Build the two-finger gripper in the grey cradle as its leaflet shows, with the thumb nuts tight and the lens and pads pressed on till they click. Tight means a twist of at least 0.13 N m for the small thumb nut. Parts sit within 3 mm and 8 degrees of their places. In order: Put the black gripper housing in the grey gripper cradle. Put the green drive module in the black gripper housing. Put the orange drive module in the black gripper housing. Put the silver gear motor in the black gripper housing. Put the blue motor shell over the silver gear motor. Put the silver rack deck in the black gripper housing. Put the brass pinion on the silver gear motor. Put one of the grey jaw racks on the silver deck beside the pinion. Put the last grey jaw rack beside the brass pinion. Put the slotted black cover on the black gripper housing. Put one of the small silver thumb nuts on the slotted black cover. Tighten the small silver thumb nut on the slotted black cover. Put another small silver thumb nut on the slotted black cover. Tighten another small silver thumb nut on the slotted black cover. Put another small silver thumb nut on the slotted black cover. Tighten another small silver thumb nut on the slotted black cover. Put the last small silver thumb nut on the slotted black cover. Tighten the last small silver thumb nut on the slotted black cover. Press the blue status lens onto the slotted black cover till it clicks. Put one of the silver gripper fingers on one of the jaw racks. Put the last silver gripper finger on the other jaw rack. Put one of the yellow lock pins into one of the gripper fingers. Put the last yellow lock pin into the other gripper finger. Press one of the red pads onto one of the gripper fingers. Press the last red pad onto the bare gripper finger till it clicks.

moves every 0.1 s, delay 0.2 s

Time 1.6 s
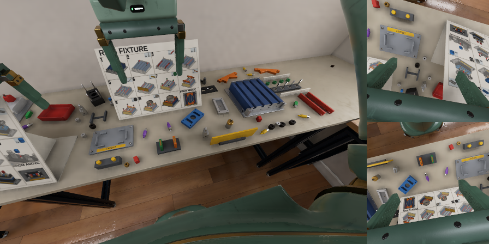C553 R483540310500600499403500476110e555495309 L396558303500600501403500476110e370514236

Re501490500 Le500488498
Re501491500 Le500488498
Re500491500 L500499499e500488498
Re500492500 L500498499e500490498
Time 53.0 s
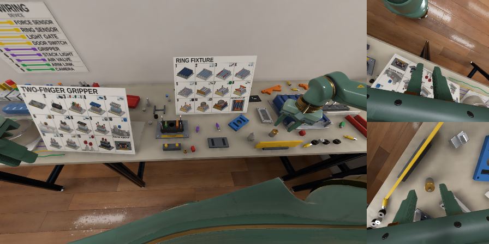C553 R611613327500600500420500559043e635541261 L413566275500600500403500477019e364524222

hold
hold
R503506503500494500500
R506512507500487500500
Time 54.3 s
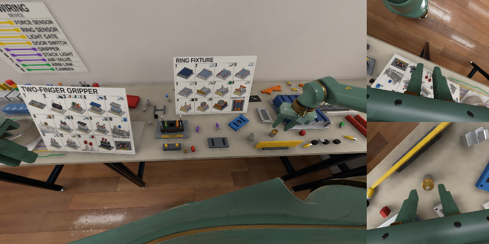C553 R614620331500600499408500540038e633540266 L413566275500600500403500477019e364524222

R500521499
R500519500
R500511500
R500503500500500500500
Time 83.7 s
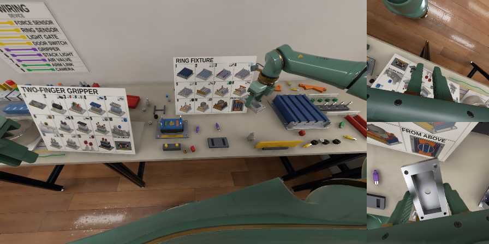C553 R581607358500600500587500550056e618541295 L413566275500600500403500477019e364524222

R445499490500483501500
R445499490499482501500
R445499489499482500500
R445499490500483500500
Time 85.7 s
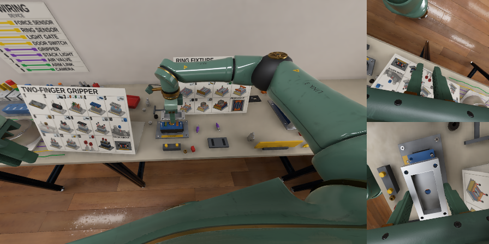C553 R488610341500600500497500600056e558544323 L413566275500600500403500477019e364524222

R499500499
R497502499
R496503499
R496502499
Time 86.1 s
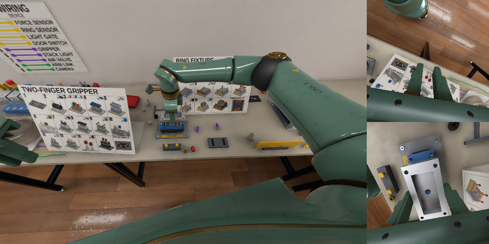C553 R487610341500600500497500600056e557544323 L413566275500600500403500477019e364524222

R496502499500501500500
R496503499
R497503499
R499502499
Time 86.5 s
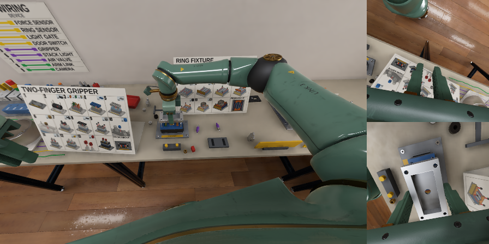C553 R485612341500600500498500600056e555545322 L413566275500600500403500477019e364524222

R500502500
R500503500
R500504500
R500505500
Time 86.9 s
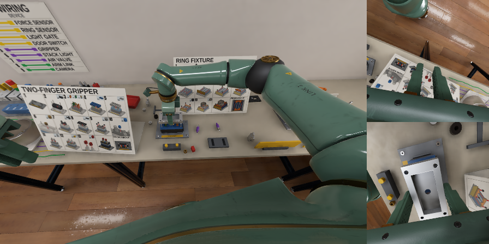C553 R485613341500600500498500600056e554546322 L413566275500600500403500477019e364524222

R500505500
R501505500
R501505500
R501505500
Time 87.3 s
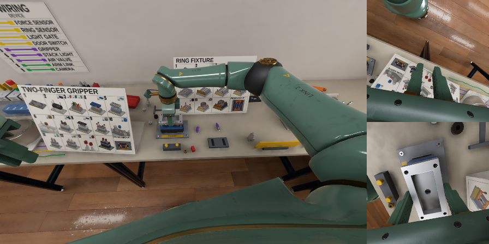C553 R485616341500600500498500600056e554547322 L413566275500600500403500477019e364524222

R501508500
R501510500
R500500500
hold
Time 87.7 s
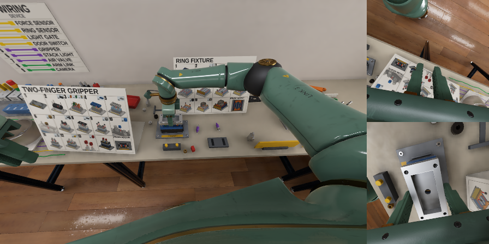C553 R485616341500600500498500600056e554548323 L413566275500600500403500477019e364524223

hold
hold
hold
hold
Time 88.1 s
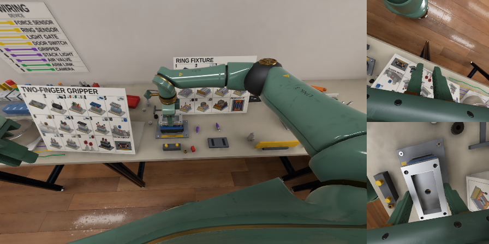C553 R485616341500600500498500600056e554548322 L413566275500600500403500477019e364524222

R501500500
hold
R501500499
hold
R501501498
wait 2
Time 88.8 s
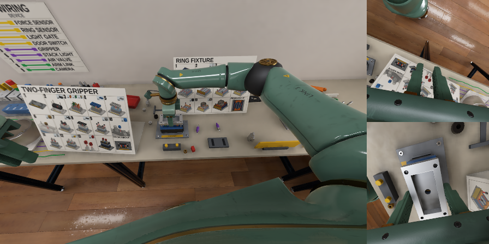C553 R485617341500600500498500600056e554548322 L413566275500600500403500477019e364524222

R501499498
hold
hold
R500500500
hold
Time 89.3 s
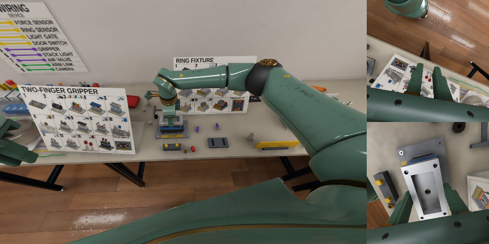C553 R485617340500600500498500600056e555548322 L413566275500600500403500477019e364524222

R500501501
R500502500
R500504500
R500504500
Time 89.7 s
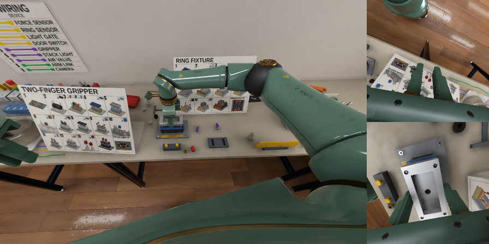C553 R485617341500600500498500600056e554548322 L413566275500600500403500477019e364524222

R500504500
R500504499
R500504499
R500504500
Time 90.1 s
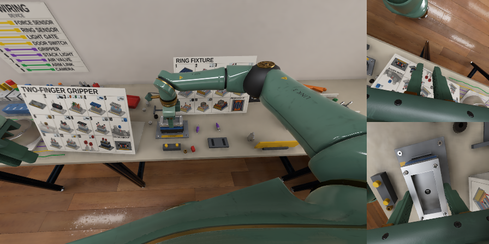C553 R485619341500600500498500600056e554549322 L413566275500600500403500477019e364524222

R500504500
R500504500
R501504499
hold
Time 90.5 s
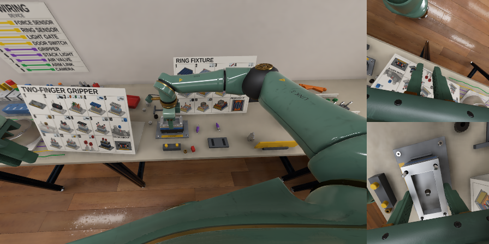C553 R485621341500600500498500600056e553551322 L413566275500600500403500477019e364524222

hold
hold
R500499500
hold
hold
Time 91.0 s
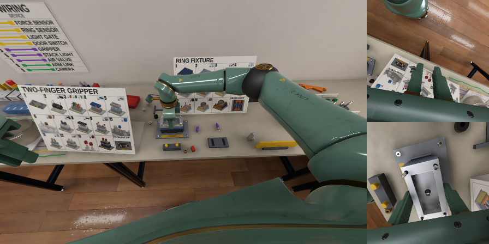C553 R485622341500600500498500600056e553551322 L413566275500600500403500477019e364524222

hold
R500500500500500500515
R500500500500500500509
hold
hold
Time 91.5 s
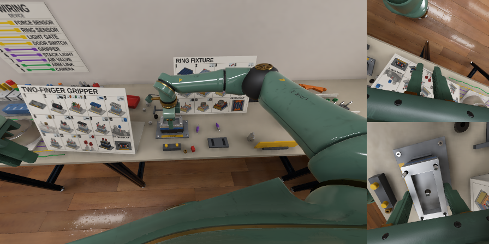C553 R485622341500600500498500600068e553551322 L413566275500600500403500477019e364524222

R501496499
R501483499
R501471498500500500497
R504470493500501500507
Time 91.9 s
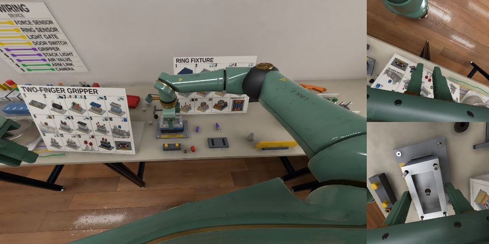C553 R485620341500600500498500600065e553550322 L413566275500600500403500477019e364524222

R508476485500502500492
R516487471500503500500
R522496459499504500487
R525499454499505500500
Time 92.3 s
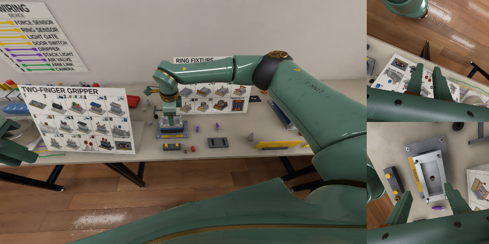C553 R487609336500600501500499600054e558543323 L413566275500600500403500477019e364524222

R525503455499505500490
R522515460499505499500
R518527467499505499493
R510538480499505500500
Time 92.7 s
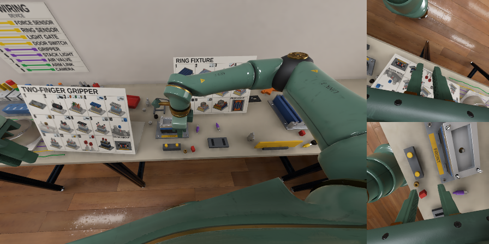C553 R498609317499600501507499600037e569544322 L413566275500600500403500477019e364524222

R504542492499504500497
R501537498499503500500
R500527499500502500500
R500513499
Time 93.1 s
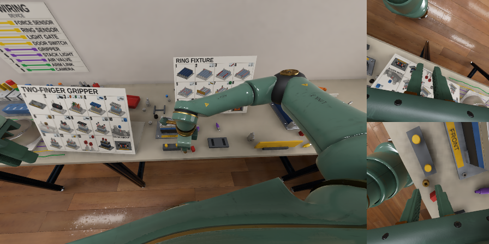C553 R501626310500600500514500599027e572554320 L413566275500600500403500477019e364524222

hold
R501500500
hold
R500501499
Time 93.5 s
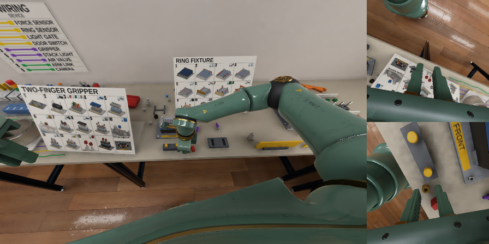C553 R501631310500600500515500599027e572558319 L413566275500600500403500477019e364524222

R500505497500499500500
R501509495
R501511497500499500500
R501511499
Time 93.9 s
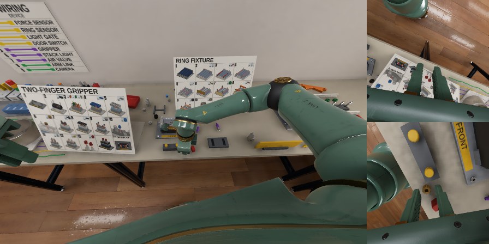C553 R502633309500600500514500599027e572559319 L413566275500600500403500477019e364524222

R501507500
hold
hold
R500499499500500500473
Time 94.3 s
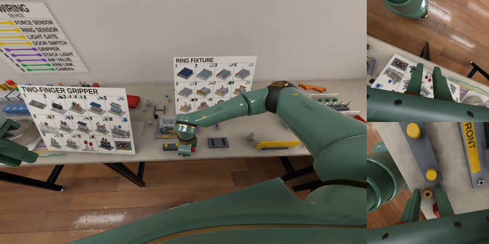C553 R502637309500600500513500599027e571561318 L413566275500600500403500477019e364524222

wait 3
R500500500
hold
hold
R500497500
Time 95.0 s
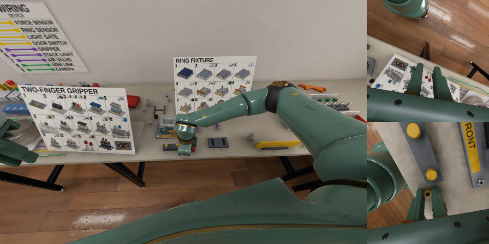C553 R502637309500600500513500599014e571561318 L413566275500600500403500477019e364524222

R500485500
R500473500500499500500e503488503
R500468500500495500500
R500469500500490500500
R500472500500486500500
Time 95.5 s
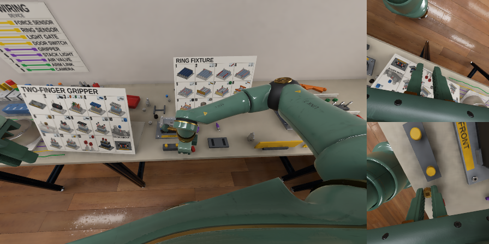C553 R502631309500600500513500599014e572558319 L413566275500600500403500477019e364524222

R500476500500484499500
R500479500500483499500
R499480501500482500500
R498482504500482500500
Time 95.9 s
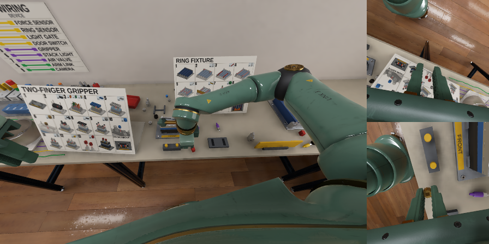C553 R502618309500600500493500600014e572550321 L413566275500600500403500477019e364524222

R497485506500482500500
R496488508500482500500
R494491510500482500500
R493493513500482500500
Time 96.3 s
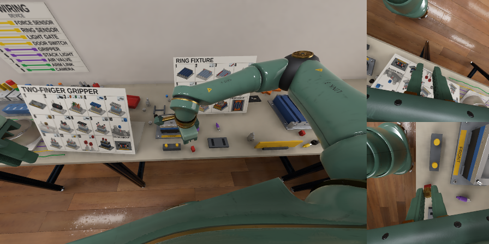C553 R501610310500600500466500594014e572542322 L413566275500600500403500477019e364524222

R492496515500482500500
R491498518500483500500
R491499519500483500500
R490499519500482500500
